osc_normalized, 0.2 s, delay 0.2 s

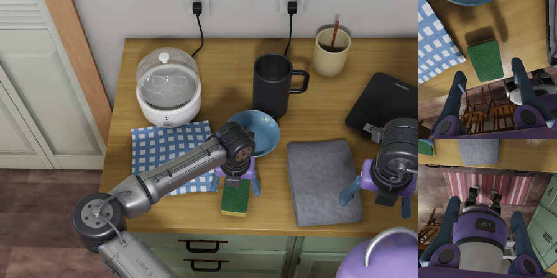R 374 46 302, 0 0 -100, 0 -100 0, 100. L 464 337 68, 0 0 -100, 11 -99 0, 90. Camera -104 201 1228, 50 17 -85, 24 -97 -5

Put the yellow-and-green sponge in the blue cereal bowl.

[0.000, 0.000, 0.000, 0.000, 0.000, 0.000, -1.00, 0.000, -0.001, -0.103, 0.001, -0.010, 0.004, -0.38]
